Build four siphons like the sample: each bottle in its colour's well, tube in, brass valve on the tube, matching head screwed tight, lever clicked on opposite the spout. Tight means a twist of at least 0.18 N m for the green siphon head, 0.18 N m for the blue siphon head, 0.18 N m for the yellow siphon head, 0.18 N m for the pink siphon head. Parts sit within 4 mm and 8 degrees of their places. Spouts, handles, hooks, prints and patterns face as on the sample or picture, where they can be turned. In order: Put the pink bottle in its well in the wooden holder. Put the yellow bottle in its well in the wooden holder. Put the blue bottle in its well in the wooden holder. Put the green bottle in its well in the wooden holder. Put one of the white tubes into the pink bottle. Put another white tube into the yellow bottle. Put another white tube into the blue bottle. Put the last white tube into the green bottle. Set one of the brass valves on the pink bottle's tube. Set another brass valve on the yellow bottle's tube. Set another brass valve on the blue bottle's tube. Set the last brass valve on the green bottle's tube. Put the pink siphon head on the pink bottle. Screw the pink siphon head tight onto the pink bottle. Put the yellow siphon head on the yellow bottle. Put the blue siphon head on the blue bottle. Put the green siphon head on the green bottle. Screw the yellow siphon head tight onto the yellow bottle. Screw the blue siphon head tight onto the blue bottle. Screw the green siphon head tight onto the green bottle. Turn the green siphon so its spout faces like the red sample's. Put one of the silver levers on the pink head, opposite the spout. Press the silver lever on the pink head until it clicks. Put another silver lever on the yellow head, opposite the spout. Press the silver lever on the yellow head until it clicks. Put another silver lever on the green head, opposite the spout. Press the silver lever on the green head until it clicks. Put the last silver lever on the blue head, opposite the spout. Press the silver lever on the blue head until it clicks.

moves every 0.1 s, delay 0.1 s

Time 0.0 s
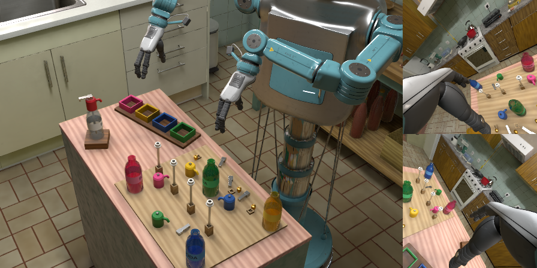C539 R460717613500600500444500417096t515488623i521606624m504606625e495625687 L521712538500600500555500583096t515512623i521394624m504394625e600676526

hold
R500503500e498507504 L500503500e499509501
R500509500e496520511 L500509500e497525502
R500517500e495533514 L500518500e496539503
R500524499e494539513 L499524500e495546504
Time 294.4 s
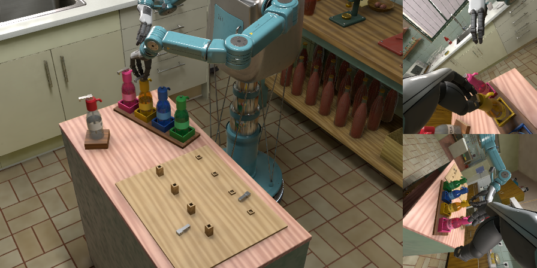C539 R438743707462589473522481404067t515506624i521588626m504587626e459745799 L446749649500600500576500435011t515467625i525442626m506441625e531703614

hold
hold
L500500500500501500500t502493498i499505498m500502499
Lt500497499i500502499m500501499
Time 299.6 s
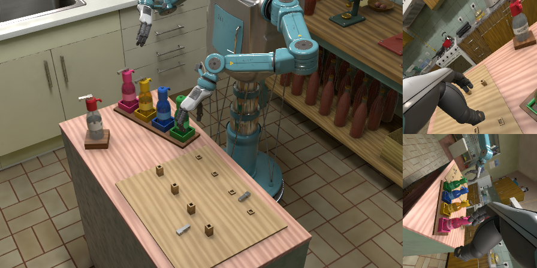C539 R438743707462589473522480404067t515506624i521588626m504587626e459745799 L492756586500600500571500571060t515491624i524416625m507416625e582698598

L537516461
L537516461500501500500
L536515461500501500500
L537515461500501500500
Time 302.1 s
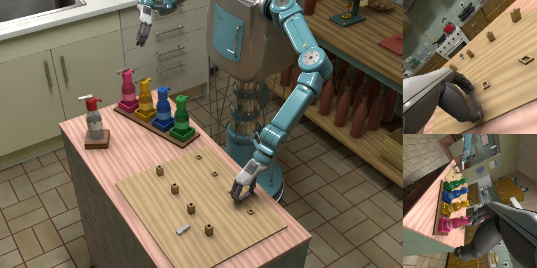C539 R438743707462589473522481404067t515506624i521588626m504587626e459745799 L536794539500600500573500569046t516484624i524423625m507423625e594708601

Lt499500500i500501500m500501500
Lt501495499i500501499m500502499
L500501500t501491499i500502500m500503499
L500499500
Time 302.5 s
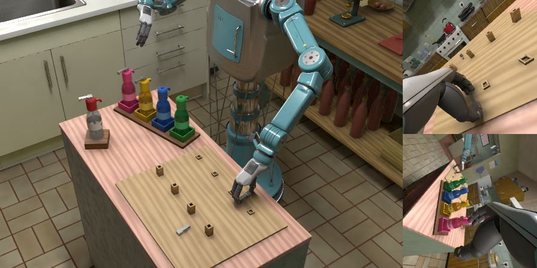C539 R438743707462589473522481404067t515506624i521588626m504587626e459745799 L536794539500600500573500569045t515485624i524425625m507425626e594708601

L499491501i499505500m500505499
L497482504
L490475514500499500500i499505499
L482472526t501492499
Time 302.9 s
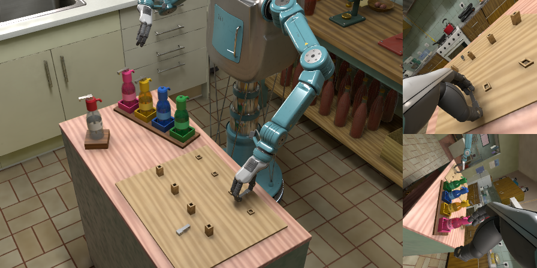C539 R438743707462589473522481404067t515506624i521588626m504587626e459745799 L536792539500600499573500568043t515483624i524425626m507425625e596706601

L475472535
L472473538500499500500
L471474539
L471475539501499500500
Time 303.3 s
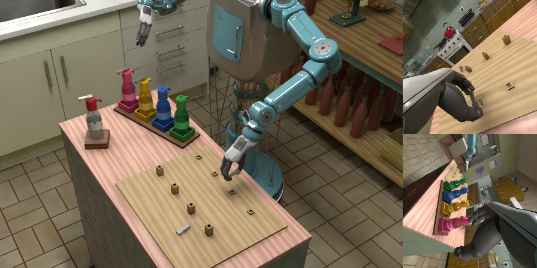C539 R438743707462589473522481404067t515506624i521588626m504587626e459745799 L526779553500600499572500569043t516483624i524426625m507425625e601701602

L471475540501499500500
L471475540500499500500
L471475540500499500500e486494495
L471475540
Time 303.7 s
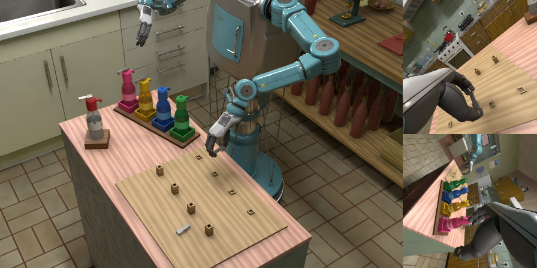C539 R438743707462589473522481404067t515506624i521588626m504587626e459745799 L514768570500600499571500571043t516483624i524426625m507425625e600700602

L471475540501499500500
L471476540
L471475539
L471475539500499500500
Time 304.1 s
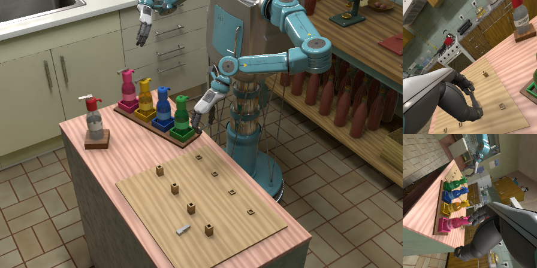C539 R438743707462589473522481404067t515506624i521588626m504587626e459745799 L501757588500600500570500572043t516483624i524426625m507425625e591698599

L471475540
L471476540e459489499
L472478540500499500500e459486501
L474482537
